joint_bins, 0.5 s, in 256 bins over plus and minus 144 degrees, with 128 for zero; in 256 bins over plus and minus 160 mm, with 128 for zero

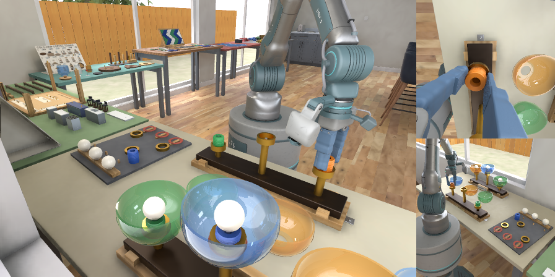R joints -68 23 109 0 48 150, 223 469 151, 0 1 -100, 99 13 0, 36. Torso joints 119. Base. Camera 737 805 484, -43 -79 -44, -88 47 1

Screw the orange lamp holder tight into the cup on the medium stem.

128 128 129 128 128 138 78 128 128 128 128
